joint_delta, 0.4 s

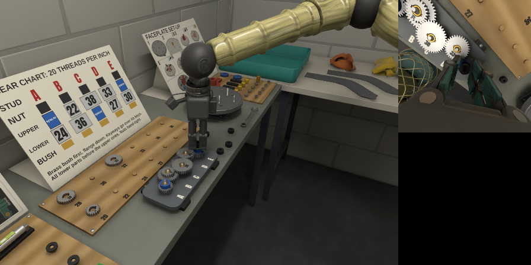R joints 109 37 66 101 -77 -76 23, 755 -120 70, 0 0 -100, 60 -80 0, 28. Torso joints 565. Camera 356 402 509, 51 -67 -53, -79 -61 1

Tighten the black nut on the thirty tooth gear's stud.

R478507531500483479036500
